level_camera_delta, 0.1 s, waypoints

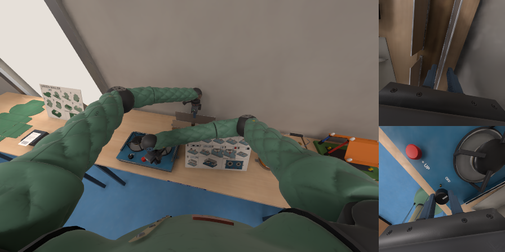R -201 756 360, 0 100 0, 58 0 81, 31. L 47 736 753, 0 100 0, 20 0 98, 26. Base. Head -4 49. Camera 860, 0 76 65, 100 0 0

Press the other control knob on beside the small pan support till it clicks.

R500500500500501500469 L500500501500501500500 B500500499 E501498
